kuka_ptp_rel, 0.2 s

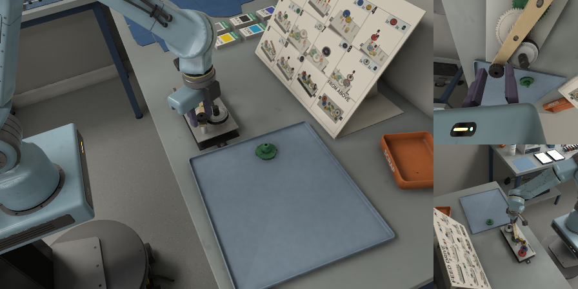R joints 1 26 -17 106 -5 57 29, 524 -109 86, 0 0 -100, 91 41 0, 34. Torso joints 404. Base. Camera 396 -674 589, 16 67 -73, 92 -36 -12

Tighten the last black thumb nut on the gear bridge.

PTP_REL {A1 4.27, A2 -1.06, A3 6.42, A4 1.16, A5 -3.49, A6 -1.13, A7 -21.06}
